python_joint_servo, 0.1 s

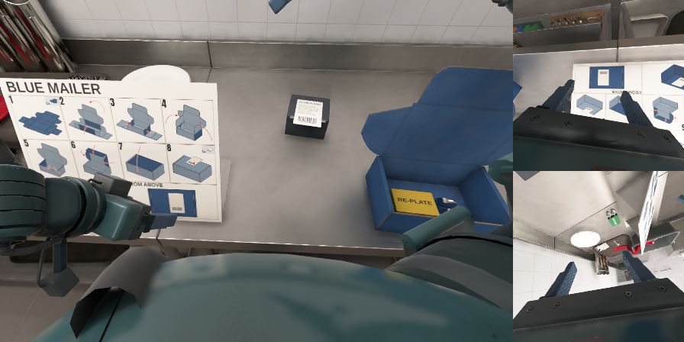R joints 92 67 -62 98 -76 74 -10, 523 -279 380, 51 50 -69, -70 72 1, 84. L joints 98 43 -107 137 -119 59 57, 363 57 146, 35 -36 -87, 72 69 0, 84. Torso joints 487. Base. Head -24 51. Camera 98 -32 509, 57 -26 -78, -41 -91 0
right.servo_j([1.602, 1.170, -1.080, 1.715, -1.324, 1.292, -0.177])
right.gripper.move(0.084)
left.servo_j([1.716, 0.744, -1.868, 2.386, -2.085, 1.036, 0.993])
left.gripper.move(0.084)
torso.move(0.487)
base.move(0.000, 0.000, 0.000)
head.move(-0.422, 0.893)

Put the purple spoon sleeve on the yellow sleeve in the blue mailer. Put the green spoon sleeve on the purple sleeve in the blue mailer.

right.servo_j([1.603, 1.172, -1.080, 1.719, -1.324, 1.293, -0.175])
left.servo_j([1.717, 0.745, -1.868, 2.389, -2.085, 1.036, 0.994])
base.move(0.015, 0.025, 0.103)
